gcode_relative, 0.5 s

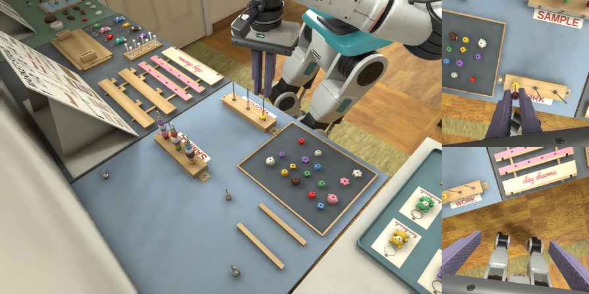R 366 69 262, 0 0 -100, 0 -100 0, 128. L 424 345 120, 0 0 -100, 70 -72 0, 14. Base. Camera 650 843 565, -13 -63 -77, -95 30 -8

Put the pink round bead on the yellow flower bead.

T2 G91 G1 X-4.3 Y-2.6 Z-16.1 A0.0 B0.0 C0.0 S8.9
